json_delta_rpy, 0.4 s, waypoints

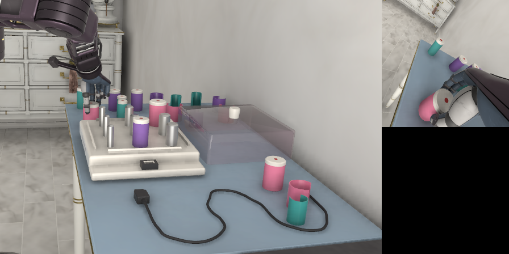R 345 51 52, 0 0 -100, 18 98 0, 38, tips 13 13 105, 20 64 106, 5 63 106, -8 34 55, -18 33 50. Base. Camera 579 -1242 418, 3 95 -30, 100 -1 7

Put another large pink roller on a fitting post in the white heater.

{"arm": {"position": {"x": 0.1, "y": -1.0, "z": 5.8}, "grip": 0.26, "thumb": {"thumb_x": 0.9, "thumb_y": 18.8, "thumb_z": -4.1}, "index": {"index_x": -1.0, "index_y": -7.5, "index_z": -2.0}, "middle": {"middle_x": 0.0, "middle_y": -8.3, "middle_z": -2.8}, "ring": {"ring_x": 0.0, "ring_y": 0.0, "ring_z": -2.0}, "little": {"little_x": 0.0, "little_y": 0.0, "little_z": -2.0}}}
